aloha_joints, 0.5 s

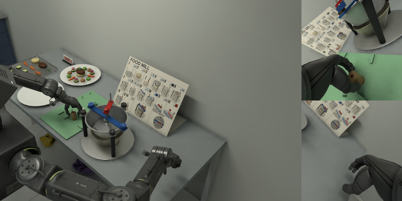R joints 115 78 -126 99 81 -43 20, 534 -418 89, 0 0 -100, 100 9 0, 40, tips 13 13 104, 20 65 105, 5 66 105, -8 34 55, -18 33 50. L joints 101 64 -118 116 70 -37 26, 498 212 49, 0 0 -100, -82 57 0, 35, tips 13 -15 104, 20 -63 105, 5 -63 105, -8 -34 55, -18 -32 50. Torso joints 721. Base. Camera -152 -850 1063, 62 50 -60, 66 -75 5
[1.766, 1.117, -2.056, 2.020, 1.228, -0.647, 0.461, 0.43, 0.013, -0.015, 0.104, 0.020, -0.063, 0.105, 0.005, -0.063, 0.105, -0.008, -0.034, 0.055, -0.018, -0.032, 0.050, 2.015, 1.359, -2.197, 1.727, 1.420, -0.747, 0.354, 0.50, 0.013, 0.013, 0.104, 0.020, 0.065, 0.105, 0.005, 0.066, 0.105, -0.008, 0.034, 0.055, -0.018, 0.033, 0.050, 0.721, 0.000, 0.000, 0.000]

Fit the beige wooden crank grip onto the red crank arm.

[1.766, 1.117, -2.056, 2.021, 1.228, -0.648, 0.461, 0.23, 0.013, -0.022, 0.104, 0.020, -0.054, 0.105, 0.005, -0.053, 0.105, -0.008, -0.034, 0.054, -0.018, -0.032, 0.049, 2.015, 1.359, -2.197, 1.727, 1.420, -0.747, 0.354, 0.50, 0.013, 0.013, 0.104, 0.020, 0.065, 0.105, 0.005, 0.066, 0.105, -0.008, 0.034, 0.056, -0.018, 0.033, 0.050, 0.721, 0.000, 0.000, 0.000]
